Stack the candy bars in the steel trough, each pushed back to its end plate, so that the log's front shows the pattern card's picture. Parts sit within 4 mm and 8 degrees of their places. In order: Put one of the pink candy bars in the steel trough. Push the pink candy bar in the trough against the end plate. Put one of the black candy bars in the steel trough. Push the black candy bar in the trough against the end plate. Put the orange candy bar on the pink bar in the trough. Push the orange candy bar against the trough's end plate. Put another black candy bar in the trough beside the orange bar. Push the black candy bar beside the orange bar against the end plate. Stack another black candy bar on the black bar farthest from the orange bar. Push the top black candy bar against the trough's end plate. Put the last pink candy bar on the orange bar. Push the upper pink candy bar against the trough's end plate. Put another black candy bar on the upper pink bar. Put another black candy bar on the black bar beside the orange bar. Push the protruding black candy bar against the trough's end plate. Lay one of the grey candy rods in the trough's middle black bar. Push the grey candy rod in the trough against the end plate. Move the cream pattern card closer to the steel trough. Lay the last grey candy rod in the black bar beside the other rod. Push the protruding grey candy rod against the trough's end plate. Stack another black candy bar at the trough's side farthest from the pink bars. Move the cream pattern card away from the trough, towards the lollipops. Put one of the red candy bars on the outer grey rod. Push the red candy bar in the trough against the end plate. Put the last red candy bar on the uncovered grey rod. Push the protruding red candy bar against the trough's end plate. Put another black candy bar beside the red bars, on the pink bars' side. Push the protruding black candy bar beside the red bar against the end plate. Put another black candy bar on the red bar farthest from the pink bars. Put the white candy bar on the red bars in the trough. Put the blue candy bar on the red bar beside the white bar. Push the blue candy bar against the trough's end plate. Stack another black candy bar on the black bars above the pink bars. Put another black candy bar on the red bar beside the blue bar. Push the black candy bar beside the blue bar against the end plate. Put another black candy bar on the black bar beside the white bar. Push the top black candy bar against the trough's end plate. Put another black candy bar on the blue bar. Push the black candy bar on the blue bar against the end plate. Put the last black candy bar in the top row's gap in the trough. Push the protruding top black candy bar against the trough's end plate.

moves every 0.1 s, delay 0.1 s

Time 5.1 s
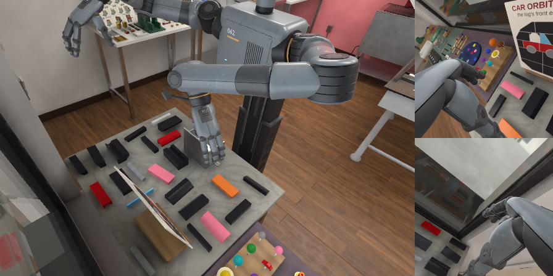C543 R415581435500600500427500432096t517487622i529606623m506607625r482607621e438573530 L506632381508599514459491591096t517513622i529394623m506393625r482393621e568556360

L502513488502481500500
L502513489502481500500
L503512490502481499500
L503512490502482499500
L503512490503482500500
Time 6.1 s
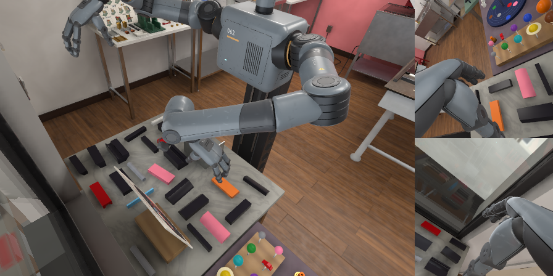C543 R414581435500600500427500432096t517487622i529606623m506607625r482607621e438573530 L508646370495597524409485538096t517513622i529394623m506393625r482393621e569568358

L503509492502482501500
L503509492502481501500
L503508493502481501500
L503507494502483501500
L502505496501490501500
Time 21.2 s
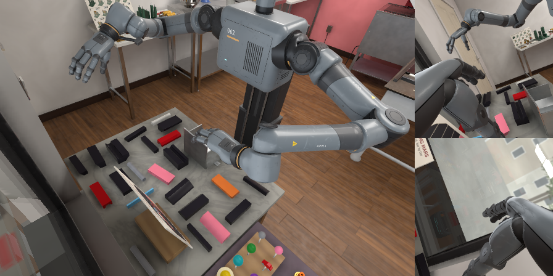C543 R408605436458589482481472406096t517487622i529606623m506607625r482607621e452602548 L516632381482585549573545449096t517513622i529394623m506393625r482393621e623595371

L523502486499504485500e496510501
L522502486498503485500e496509501
L521502486498503486500e497508501
L519502487498502487500e497507501
L517501488498501489500e498505501
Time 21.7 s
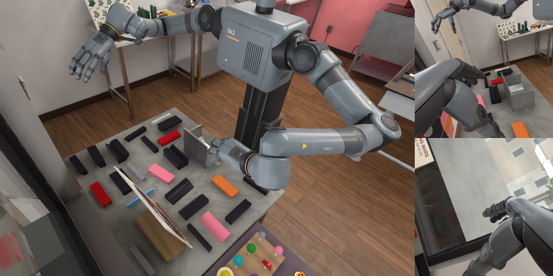C543 R408605436458589482481472406096t517487622i529606623m506607625r482607621e452602548 L529633373508587548578524442096t517513622i529394623m506393625r482393621e622600372

L515500490498500490500e498505501
L513500492499500491500e499504501
L511501494499500493500e499503501
L508500495499500495500e500503501
L505500497e499502500
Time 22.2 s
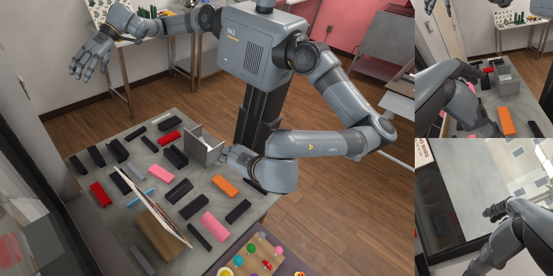C543 R408605436458589482481472406096t517487622i529606623m506607625r482607621e452602548 L537633368523586546581510442096t517513622i529394623m506393625r482393621e621602372

L502500499500500499500
hold
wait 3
Rr501485501
Rr504457493
Rr505438466
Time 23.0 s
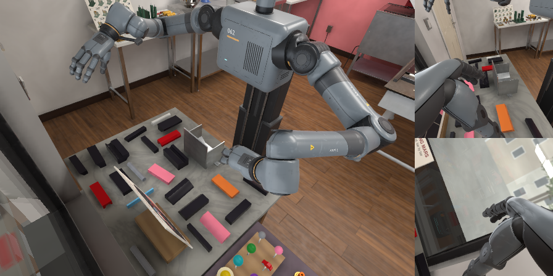C543 R408605436458589482481472406096t517487622i529606623m506607625r483598622e452602548 L538633368524586546581508442096t517513622i529394623m506393625r482393621e621603373

Rr503450449
Rr501476457
hold
Rr500499493
R501499500t500501501i500499501m500498500r500500495
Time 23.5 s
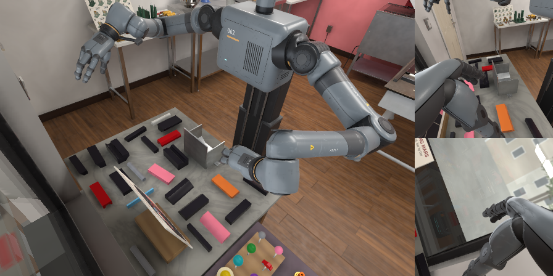C543 R408605436458589482481472406096t517487622i529606623m506607625r487540571e452602548 L538633368524586546581508442096t517513622i529394623m506393625r482393621e621603373

R501491500t500507502i499493501m500493500
R501479501t500511502i499489501m500488500
R500473500t500510501i499486500m500488500
R500472499t500511500i499488500m500488500
R500480500t500510500i500495500m500489500
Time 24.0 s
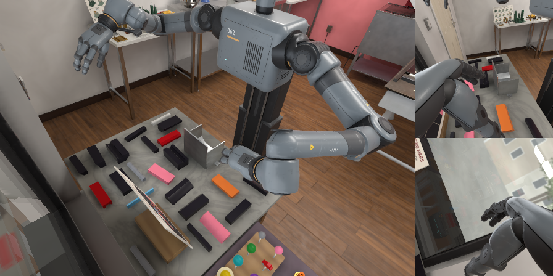C543 R408596436458589482481472406079t517498624i528592625m506595625r487540567e450598547 L538633368524586546581508442096t517513622i529394623m506393625r482393621e621603373

R500492500t500505500i500495500m500495500
Rt500505500m500496500
Rt500506500i500496500
Rt500501500i500499500
Rt500503500i500498500m500498500 B507500500
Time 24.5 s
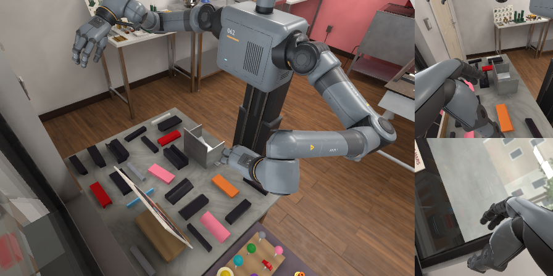C543 R408592436458589482481472406061t517508624i527585625m506586625r487540566e448596546 L538633368524586546581508442096t517513622i529394623m506393625r482393621e621603373

Rt500499500i500501500m500499500 B521500500
Rm500501500 B535500500
Ri500501500m500501500 B544500500
B543500500
L498501497 B535500500
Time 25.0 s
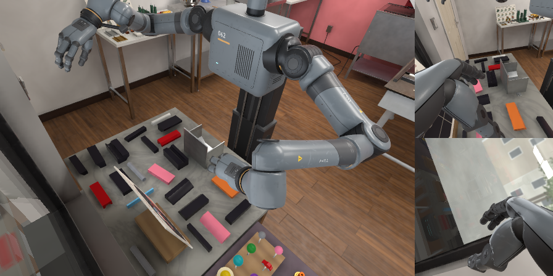C543 R397592425458589482481472406061t517508624i527586625m506586625r487540566e439596537 L527633357524586546581508442096t517513622i529394623m506393625r482393621e611603363

B520500500
B506500502
B498500509
B496500519
B496500529
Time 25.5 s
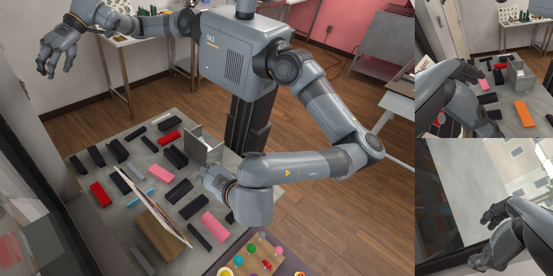C543 R392593418458589481482472406061t517508624i527585625m506586625r487540566e431596530 L523633351523586546582508443096t517513622i529394623m506393625r482393621e606602357

R497502494 B496500538
R493505490501499499500 B495500546
L497502495 B494500553
L503499502 B493500559
R506496506 B492500565
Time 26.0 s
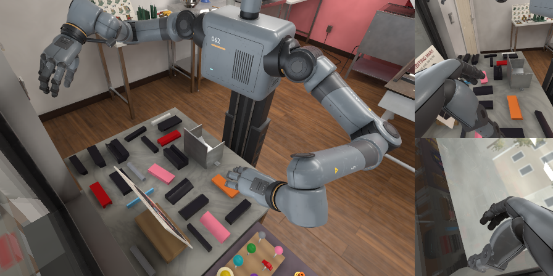C543 R404594393463589475499473404061t517508624i527585625m506586625r487540566e425596513 L544634350516585550590508458096t517513622i529394623m506393625r482393621e623603369

R505497504 B491499571
L501500500 B490499576
B490499579
B491499580
B491499580
